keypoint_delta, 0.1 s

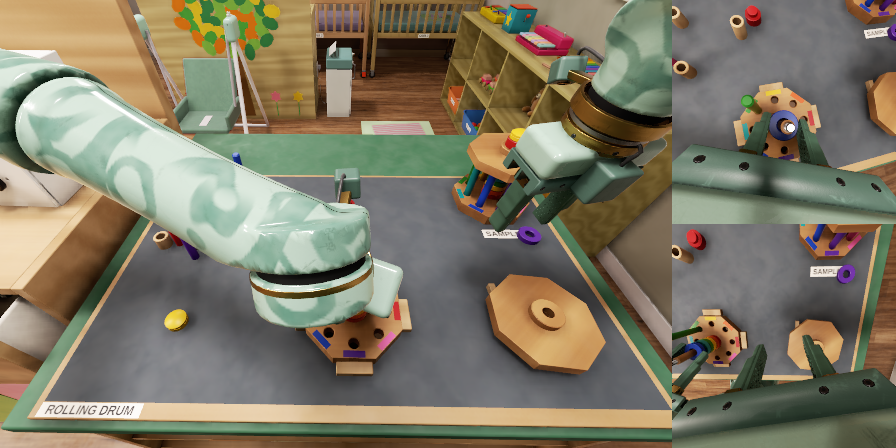R 226 250 251, -3 99 14, 98 0 21, 51. L 26 331 209, 20 87 45, 91 0 -41, 36. Base. Head 0 46. Camera 440, 0 73 69, 100 0 0

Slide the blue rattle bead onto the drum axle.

R500500500 L499507499491499505509499497 B500500500
